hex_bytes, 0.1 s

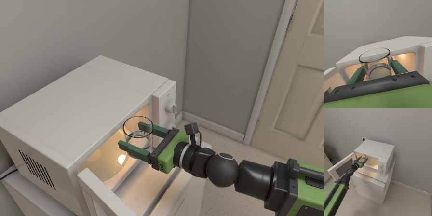R -78 499 487, -84 12 53, 54 0 84, 76. Camera 1602, 0 64 77, 100 0 0

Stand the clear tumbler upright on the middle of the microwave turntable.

7818008068008008005EC
